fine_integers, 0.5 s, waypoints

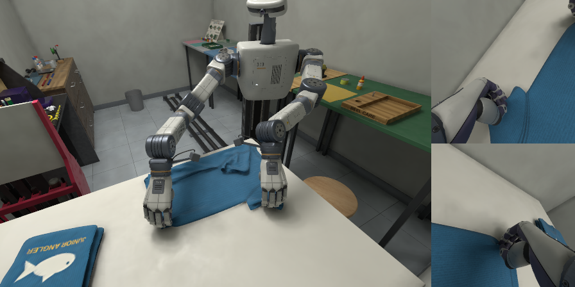R 781 -439 814, 3 -1 -100, 100 -6 3, 0, tips 16 51 116, 21 61 123, 4 60 122, -13 64 122, -27 66 109. L 730 -132 815, 3 0 -100, -100 8 -3, 0, tips 17 -50 117, 21 -62 124, 4 -60 122, -12 -64 122, -28 -67 110. Base. Camera 1169 -280 1362, -81 -1 -58, 3 100 -5
78115,-43864,81382,22742,21344,235,0,1633,5084,11608,2070,6114,12339,384,5992,12196,-1273,6373,12159,-2733,6602,10950,73020,-13223,81492,-21110,22986,-268,0,1688,-5043,11655,2089,-6226,12377,423,-6002,12234,-1243,-6443,12184,-2787,-6658,10967,0,0,0

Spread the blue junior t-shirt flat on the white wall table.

77545,-43913,81348,22764,21347,240,0,1672,5212,11698,2017,5014,12087,381,5615,12309,-1273,5664,12162,-2741,5913,10937,72494,-13196,81357,-21117,22996,-256,0,1707,-5191,11714,2023,-5095,12101,450,-5651,12227,-1243,-5766,12188,-2793,-5998,10918,-1,-1,-1
